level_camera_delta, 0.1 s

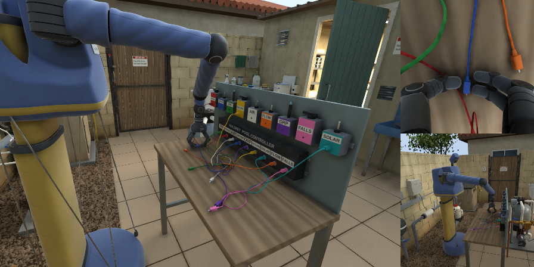R -2 542 1271, 0 100 0, -97 0 -23, 22, tips 0 -23 158, 15 21 160, -15 21 160. Base. Camera 550, 1 33 94, 100 -2 0

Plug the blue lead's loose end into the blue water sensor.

R500506500500500500494t500502500i500495500m500495500 B500500500
